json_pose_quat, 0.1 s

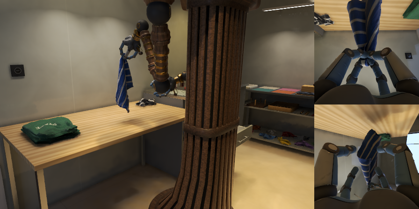R 498 -145 1039, 50 79 -37, -46 60 66, 90, tips 0 -54 179, 55 0 179, 0 55 179, -55 0 179. L 594 72 1300, 71 0 -71, -50 71 -50, 2, tips 0 12 175, 9 1 173, 2 -10 174, -10 3 174. Base. Camera -752 1102 1319, 68 -70 -22, -71 -70 0
{"right": {"position": [0.498, -0.145, 1.039], "rotation": [0.350, -0.092, 0.823, 0.438], "gripper": 0.090, "thumb": [0.000, -0.054, 0.179], "index": [0.055, 0.000, 0.179], "middle": [0.000, 0.055, 0.179], "ring": [-0.055, 0.000, 0.179]}, "left": {"position": [0.594, 0.072, 1.300], "rotation": [0.354, -0.351, 0.854, -0.147], "gripper": 0.002, "thumb": [0.000, 0.012, 0.175], "index": [0.009, 0.001, 0.173], "middle": [0.002, -0.010, 0.174], "ring": [-0.010, 0.003, 0.174]}, "base": [0.000, 0.000, 0.000]}

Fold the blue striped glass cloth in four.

{"right": {"gripper": 0.089, "thumb": [0.000, -0.055, 0.179], "middle": [0.000, 0.054, 0.179], "ring": [-0.054, 0.000, 0.179]}, "left": {"gripper": 0.000, "thumb": [0.000, -0.010, 0.158], "index": [-0.022, 0.000, 0.147], "middle": [0.000, 0.024, 0.146], "ring": [0.023, 0.000, 0.146]}}
